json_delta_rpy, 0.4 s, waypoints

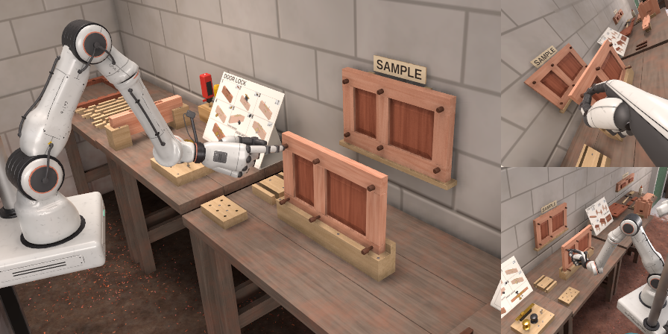R 684 233 269, 72 63 -29, 63 -77 -10, 0, tips 46 111 134, 40 158 172, 8 57 91, -14 54 83, -31 53 77. Base. Camera 367 -1382 1044, 16 87 -46, 97 -23 -10

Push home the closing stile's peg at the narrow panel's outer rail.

{"arm": {"position": {"x": -0.9, "y": 4.7, "z": 0.2}, "rotation": {"roll": 0.3, "pitch": 0.3, "yaw": 2.7}, "thumb": {"thumb_x": 0.6, "thumb_y": -0.3, "thumb_z": -0.1}, "index": {"index_x": 2.0, "index_y": -4.7, "index_z": 1.8}, "middle": {"middle_x": -0.1, "middle_y": -0.3, "middle_z": 0.1}, "ring": {"ring_x": -0.1, "ring_y": -0.5, "ring_z": 0.3}, "little": {"little_x": 0.7, "little_y": -0.1, "little_z": 0.2}}, "base": {"forward": 0.2, "left": 0.0, "turn_left": 0.0}}
